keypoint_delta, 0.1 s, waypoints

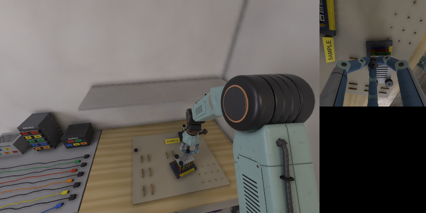R 164 612 451, 0 100 1, -14 1 -99, 19, tips 0 -16 146, 15 9 146, -16 9 146. Base. Camera 734, 0 56 83, 100 0 0

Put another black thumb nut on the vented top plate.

R500505500498500486502500514t500504499i495498498m507497497 B501499500
